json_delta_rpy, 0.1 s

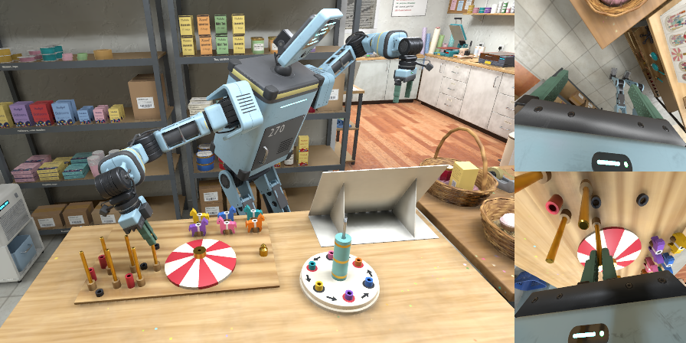R 179 -699 127, 22 26 -94, -75 67 1, 9. L 422 418 380, 0 0 -100, 0 -100 0, 110. Base. Camera 966 -1044 727, -63 64 -44, 72 69 -2

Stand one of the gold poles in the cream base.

{"right": {"position": {"x": 0.0, "y": -0.1, "z": 10.5}, "grip": 0.00}}
